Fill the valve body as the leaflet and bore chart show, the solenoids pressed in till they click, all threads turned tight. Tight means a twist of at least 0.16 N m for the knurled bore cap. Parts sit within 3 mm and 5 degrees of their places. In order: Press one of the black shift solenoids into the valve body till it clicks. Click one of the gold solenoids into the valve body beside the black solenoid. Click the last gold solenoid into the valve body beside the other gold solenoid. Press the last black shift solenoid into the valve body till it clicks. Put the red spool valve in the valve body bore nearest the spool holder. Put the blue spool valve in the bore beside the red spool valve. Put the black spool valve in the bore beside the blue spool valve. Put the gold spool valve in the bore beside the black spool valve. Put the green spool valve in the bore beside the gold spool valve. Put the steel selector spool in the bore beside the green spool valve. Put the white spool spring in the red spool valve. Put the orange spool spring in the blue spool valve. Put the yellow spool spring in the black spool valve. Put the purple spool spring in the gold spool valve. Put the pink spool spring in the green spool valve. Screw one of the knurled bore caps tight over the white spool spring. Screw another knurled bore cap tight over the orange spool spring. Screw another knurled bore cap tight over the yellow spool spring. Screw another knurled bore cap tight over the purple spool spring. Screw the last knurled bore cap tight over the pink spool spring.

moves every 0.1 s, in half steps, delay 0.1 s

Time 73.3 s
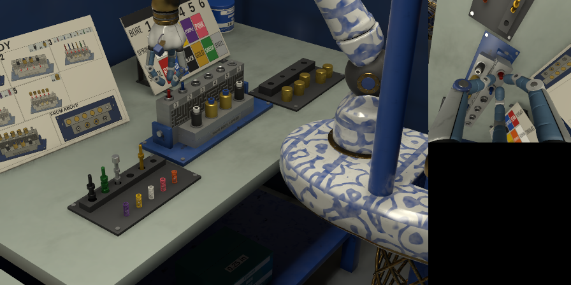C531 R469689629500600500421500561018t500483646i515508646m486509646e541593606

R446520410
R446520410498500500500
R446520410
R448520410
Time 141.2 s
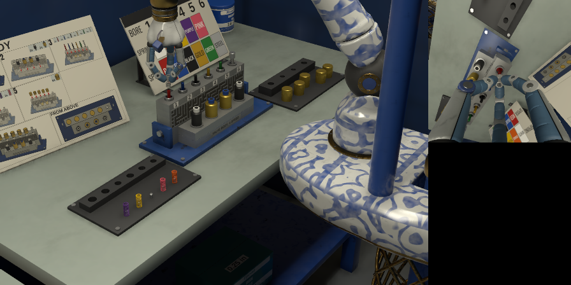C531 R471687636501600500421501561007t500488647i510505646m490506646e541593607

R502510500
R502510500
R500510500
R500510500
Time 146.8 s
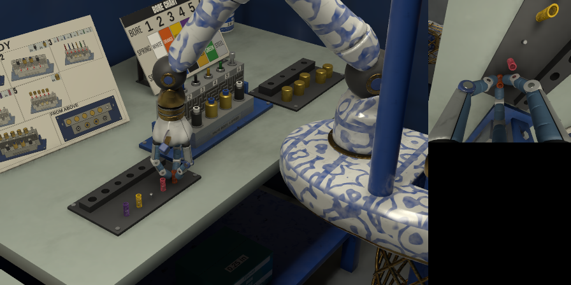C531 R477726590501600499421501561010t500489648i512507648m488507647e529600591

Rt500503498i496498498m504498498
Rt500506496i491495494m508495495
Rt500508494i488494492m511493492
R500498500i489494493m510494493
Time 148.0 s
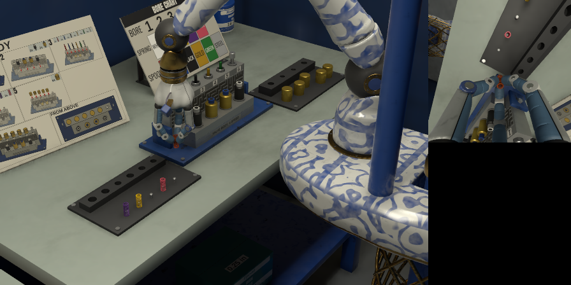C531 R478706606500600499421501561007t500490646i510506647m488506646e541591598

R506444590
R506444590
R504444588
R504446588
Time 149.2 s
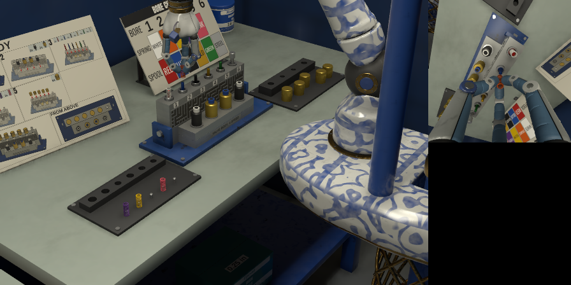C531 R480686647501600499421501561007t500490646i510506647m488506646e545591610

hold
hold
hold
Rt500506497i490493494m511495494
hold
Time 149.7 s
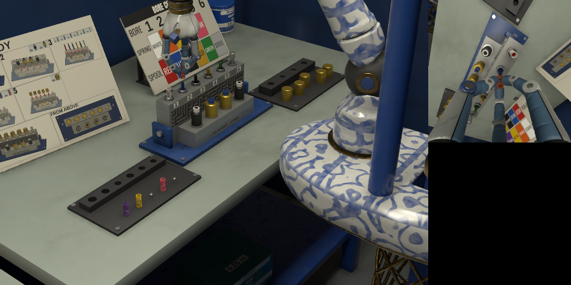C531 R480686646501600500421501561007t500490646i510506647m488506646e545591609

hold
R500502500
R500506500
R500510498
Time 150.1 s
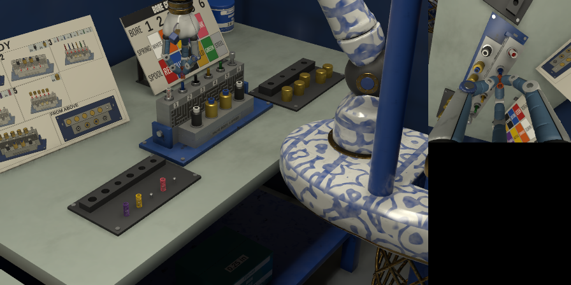C531 R480686646501600500421501561007t500490646i511506647m489506646e545591609

R500512498
R500510500
R500510500
R500510500
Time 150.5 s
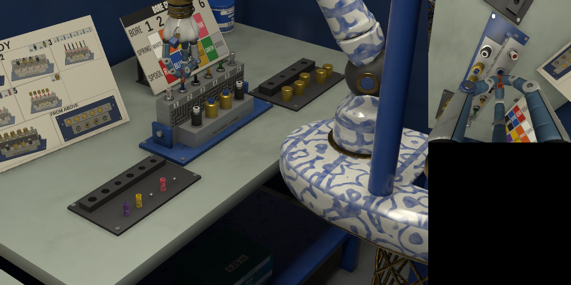C531 R480689646501600500421501561007t500490646i511506647m489506646e544591610

R500510500
R500510500i489495494
R500510500
R500510500
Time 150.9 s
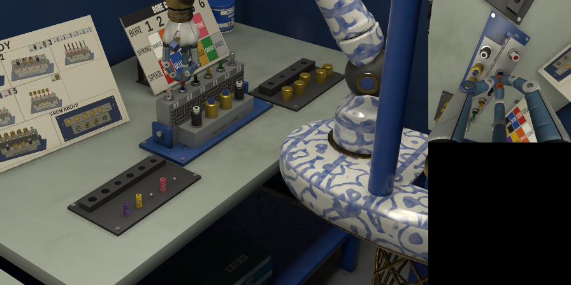C531 R480692646501600500421501561007t500490646i510506647m489506646e543592610

R500510500
R500510500
R500510500
R500510500
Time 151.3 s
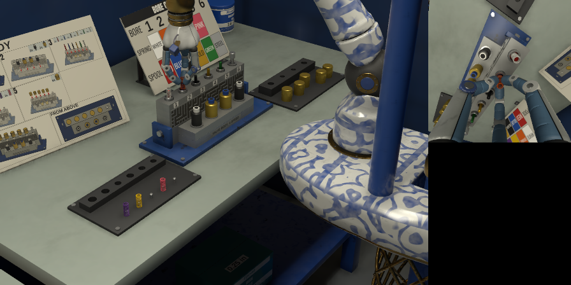C531 R480694646501600500421501561007t500490646i510506647m489506646e542592610

R500510500
R500508500t500503498i495497497m505497497
Rt500500499i499500500m501500500
Rt500499500i501501500m499501500
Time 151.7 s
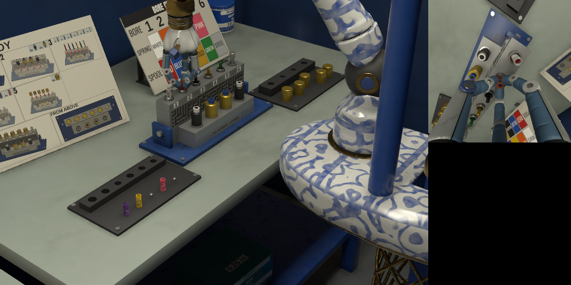C531 R480696646501600500421501561009t500489646i511506647m488507647e541593611

Rt500499500i501501500m499501500
Rt500498500i502501500m498501500
Rt500497500i502501500m498501500
Rt500495500i504502500m496502500
Rm498501500
Rt500497500i502501500
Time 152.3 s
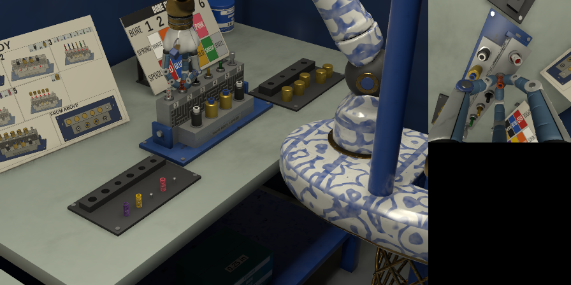C531 R480696646501600500421501561017t500484646i514508647m485509647e541593611

hold
hold
hold
R500482500t500498500i501501500m499501500
R500462498
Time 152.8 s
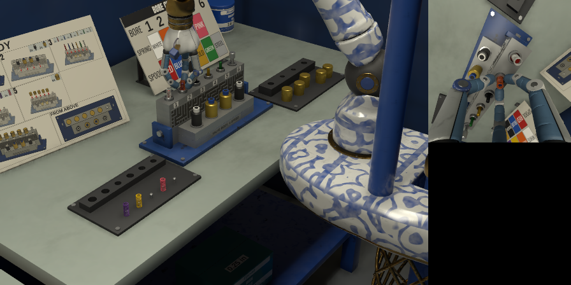C531 R480695646501600500421501561020t500482647i515509647m484509647e541593611

R498452486
R494454470
R486474446
R480500426
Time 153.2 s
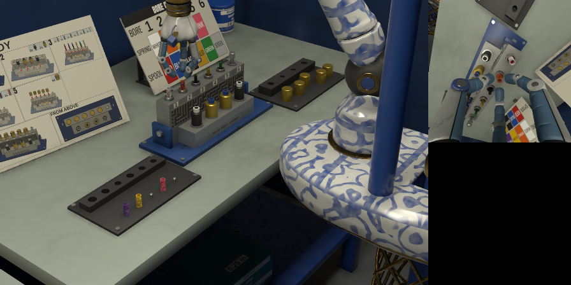C531 R478686639500600500421500561023t500480646i516510647m483510647e545590607

R476518414
R476532408
R476538408
R474540408
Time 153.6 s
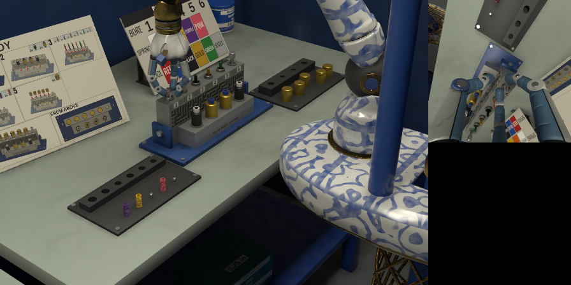C531 R473692620501600500421501561023t500480647i516510647m483510647e542591601

R474542408498500500500
R476540408
R476540408
R475540406
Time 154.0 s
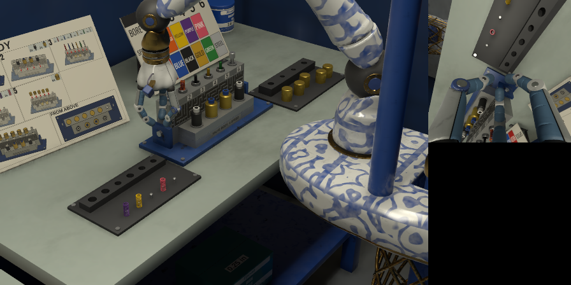C531 R467701599501600500421501561023t500480647i516510647m483510647e536595594

R473540406
R474540408
R476540410
R478538412
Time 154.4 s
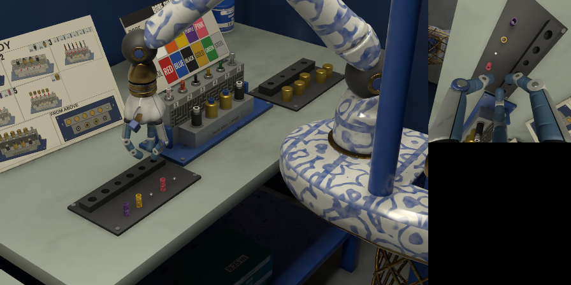C531 R463709581502600500421501562023t500480647i516510647m483510647e530599588

R482538428
R486536448
R492528472
R498520492
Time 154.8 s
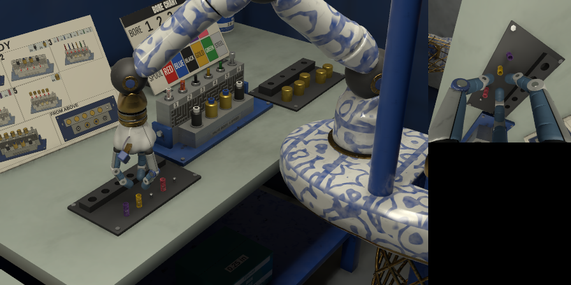C531 R459718566502600500421502562023t500480647i516510647m483510647e523607579

hold
hold
hold
hold
hold
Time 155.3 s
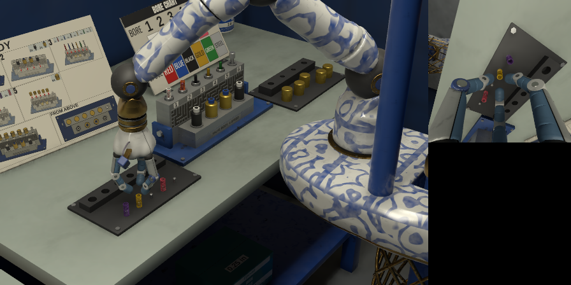C531 R459719566501600499421501562023t500480647i516510647m483510647e523608579

R502510500
R502520500
R500524500
R500522500
R500516500
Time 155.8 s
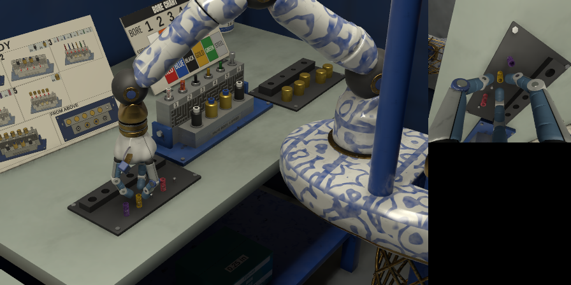C531 R459723566501600499421501562023t500480647i516510647m483510647e522609579

R500512502t500503500i497498500m502499500
R500506502t500505500i495497500m504498500
R500502500t500505500
Rt500505500i495497500m504497500
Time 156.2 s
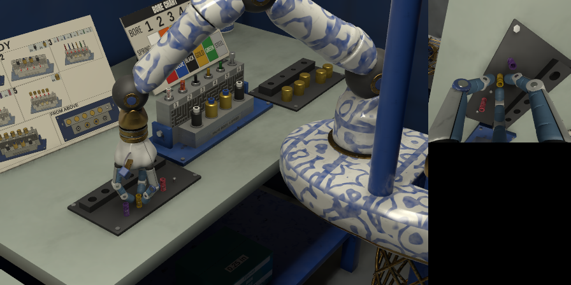C531 R459726566501600499421501562018t500483647i514509647m485509647e520611579

Rt500505500i495497500m504497500
Rt500505500i495497500m504497500
Rt500501500i498498499m502499500
Rt500504498i494496496m506497497
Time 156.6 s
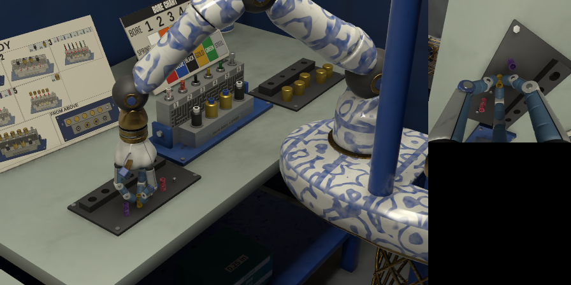C531 R459726566501600499421501562009t500488647i510506648m488507648e520611579

Rt500507496i490494493m510495494
R502498500t500508495i489494493m510494493
R502482500i490494494m509494494
R502464502i491494495
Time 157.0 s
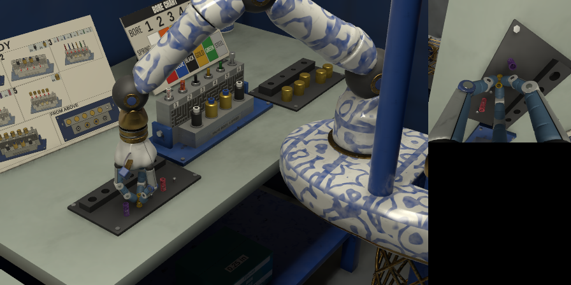C531 R459725566501600499421501562007t500488646i509506646m490506646e521610579

R504450514
R510442528
R518448552
R524458574
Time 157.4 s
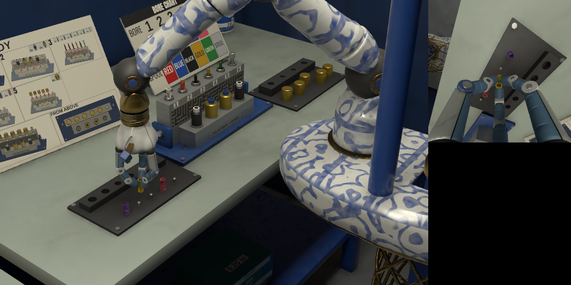C531 R461714570501600499421501561007t500488646i509506647m489506646e527603583

R526462588
R530466592
R533466594
R531466594
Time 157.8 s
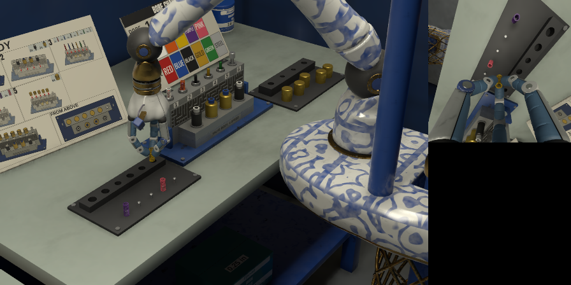C531 R467706590500600499421501561007t500488646i509506647m489506646e535595592

R528466592
R530468592
R530468592
R530468592
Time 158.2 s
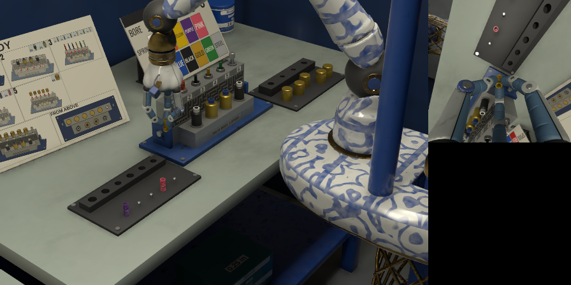C531 R473698611500600499421501561007t500488646i509506647m489506646e542591600

R530466592
R531466594
R531466594
R530468592502500498500
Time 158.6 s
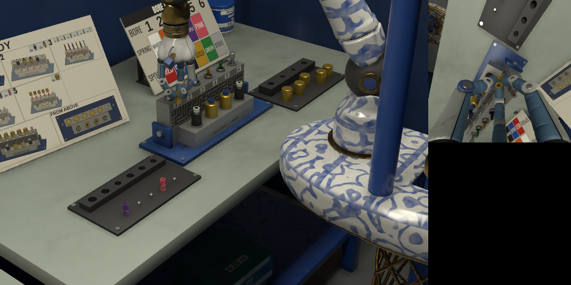C531 R480691632500600499421501561007t500488646i509506647m489506646e547589606

R530468592i492493495m508494496
R530470588
R524482572
R516496552
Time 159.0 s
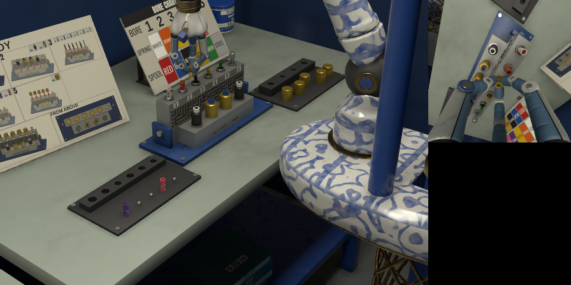C531 R486685649501600499421501561007t500488646i509505647m489506646e549589610

R508508528e492506504
R502512510
R500508500
hold
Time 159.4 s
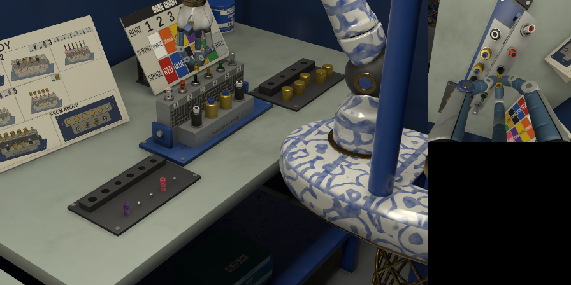C531 R488686657501600499421501561007t500488646i509505647m489506646e548590613

R500500500
R500500500
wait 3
R500502500
R498506502
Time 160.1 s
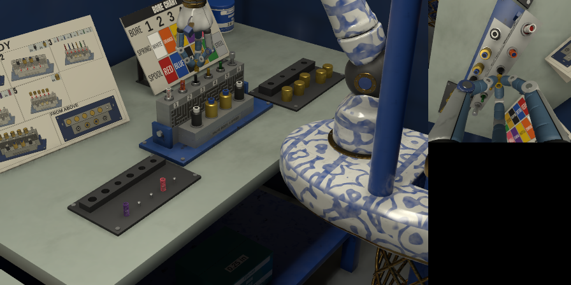C531 R488686657501600500421501561007t500488646i509505647m489506646e548590613

R498510502
R498510500
R500510500
R500512500
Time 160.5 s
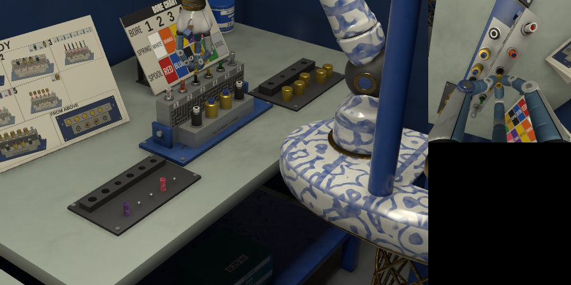C531 R487688657501600500421501561007t500488646i509505647m489506646e547591613

R500512500
R500510500
R500510500
R500510500
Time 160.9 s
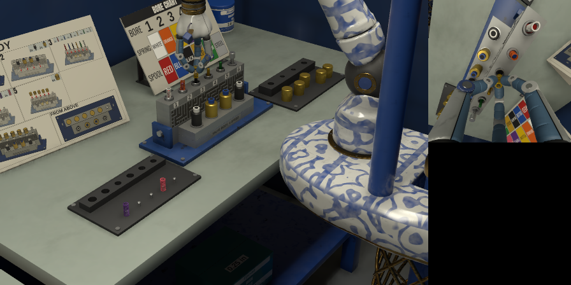C531 R487691657501600500421501561007t500488646i509505647m489506646e546592614

R500510500
R502510500
R502510502
R500510502
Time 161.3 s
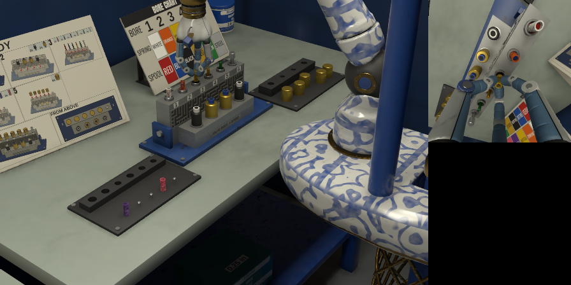C531 R487693657501600500421501561007t500488646i509505647m489506646e545592614

R500510500
R502510500
R502508500t500504499i496497498m504497498
Rt500499500i499500500m500500501
